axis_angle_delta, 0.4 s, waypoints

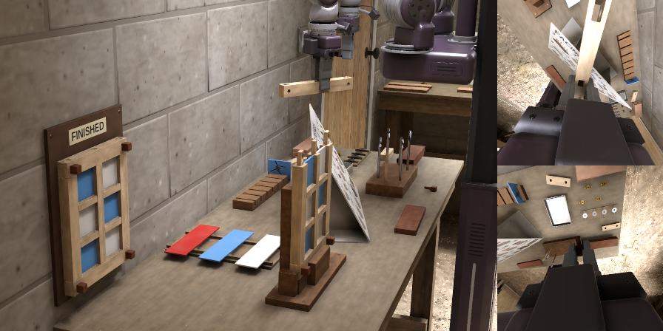R 329 -269 371, -1 0 -100, 0 -100 0, 15. L 245 323 377, 1 -2 -100, 81 -59 2, 22. Base. Camera -288 2177 710, 35 -90 -27, -93 -37 1

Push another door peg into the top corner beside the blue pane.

right position: 0.0 0.0 0.0; rotation: -0.99 -0.04 -0.15 0.2; gripper: 0.0
left position: -4.6 13.9 1.0; rotation: 0.02 0.05 1.00 18.1; gripper: 1.4
base: 0.0 0.0 0.0
